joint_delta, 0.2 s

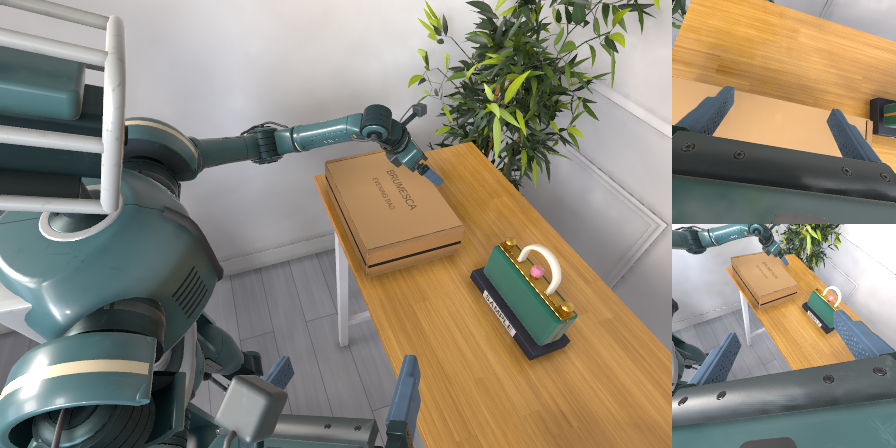R joints 92 102 -46 121 -36 70 -47, 310 -284 442, 49 75 -45, 87 -35 36, 110. L joints 55 39 -39 89 -144 78 36, 649 290 158, 67 5 -74, 10 -100 2, 110. Torso joints 486. Base. Camera 285 -415 777, 12 67 -73, 98 -21 -2

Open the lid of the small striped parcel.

R500499500500499500501500 L498493496474496479491500 B500500500
